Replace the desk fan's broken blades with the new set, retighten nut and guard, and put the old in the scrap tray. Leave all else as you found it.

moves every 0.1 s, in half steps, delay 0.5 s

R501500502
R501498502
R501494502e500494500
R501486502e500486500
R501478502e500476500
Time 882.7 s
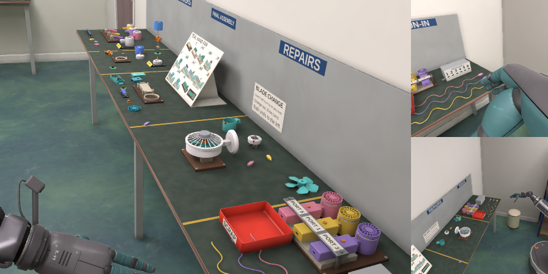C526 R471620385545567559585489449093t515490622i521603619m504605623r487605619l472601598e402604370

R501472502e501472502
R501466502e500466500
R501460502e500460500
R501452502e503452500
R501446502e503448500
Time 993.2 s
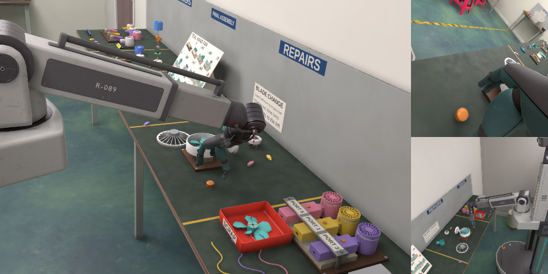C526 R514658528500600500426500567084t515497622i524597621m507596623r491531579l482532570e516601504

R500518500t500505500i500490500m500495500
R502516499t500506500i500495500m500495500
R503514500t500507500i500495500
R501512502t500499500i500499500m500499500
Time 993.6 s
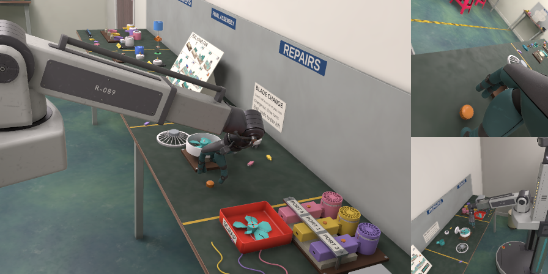C526 R514662528500600500426500567059t515510622i524586623m507582623r491531579l482532570e516605504

R500510500t501502499i500495500m500496499r500500498l501500499
Rt500501500i500498500m500499500r500500499l500500501
Rt500505500l500500501
Rt500507499i500497500m500498500r500500499l501500500
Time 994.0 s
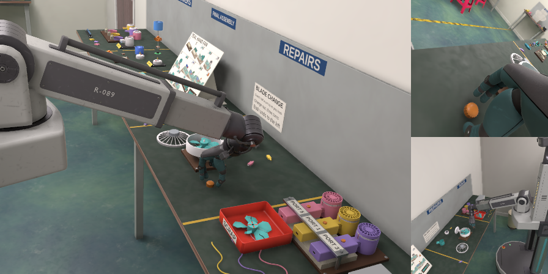C526 R514666528500600500426500567041t515517622i524574623m507573623r491531579l482532570e516608504

Rt500501500i500501500m500501500r500500499l500501501
Rt500501500i500501500r500500499
R501502502r500499500
R501504502r500499500
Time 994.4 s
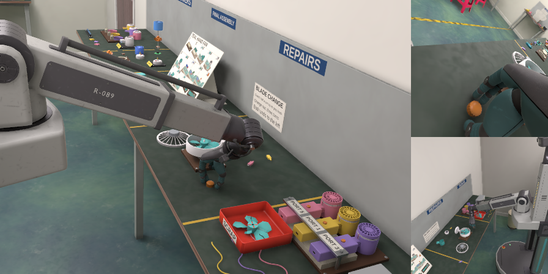C526 R514668528500600500426500567035t515520622i524571623m507569623r491531578l482532570e516610504

Rr500500499l501500500
Rr500500499
hold
hold
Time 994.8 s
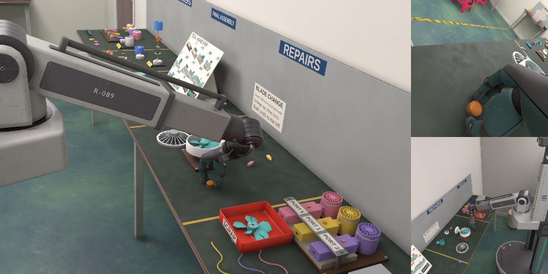C526 R514668528500600500426500567031t515524622i524570623m507570623r491532578l482532570e516610504

Rt500503500i500496500m500497500
Rt500505500i500494500m500495500
Ri500494500
Rt500505500i500494500m500495500
Rt500505500i500494499m500495500
Rt500506500i500494499m500495500
Rm500495500
Rt500502499i500502500m500495500
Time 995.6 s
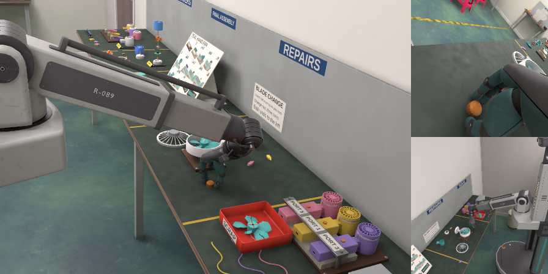C526 R514668529500600500426500567028t515525622i524568623m507568623r491531578l482532570e516610504

Rt500505498i500501500m500499499
Rt501512496i499497499m499497498r500500498l501500499
Rt501518495i499494499m499495497r500499496l501499496
Rt501518495i499493499m499492497l502499496
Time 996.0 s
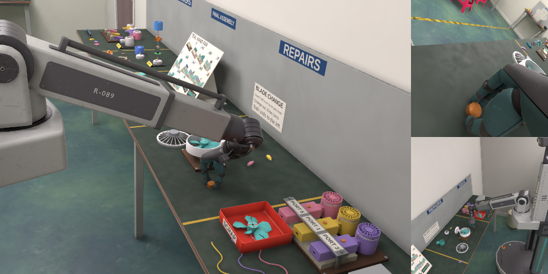C526 R515668528500600500426500567020t515527623i524561623m507562623r491531578l482532570e516610504

R501500502t501516495i499492498r500499496l502499496
R501492502r500499496l502500496
R502478499m500491496r500499496l501499496
R502464499r500499496l501499496
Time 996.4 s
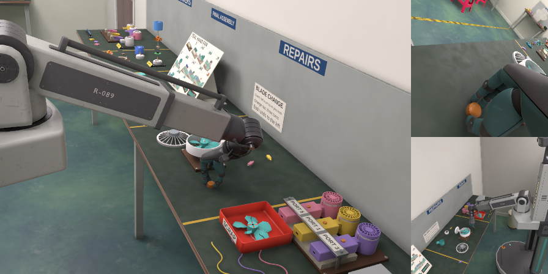C526 R514668529500600500426500567018t515528622i524561623m506561623r491531578l482532570e516610504

R501450502500498500500r500499496l500499496
R501434502498494501500
R503426503498486501500r500499496l500500498
R501432510500474500500r500499496l501501498
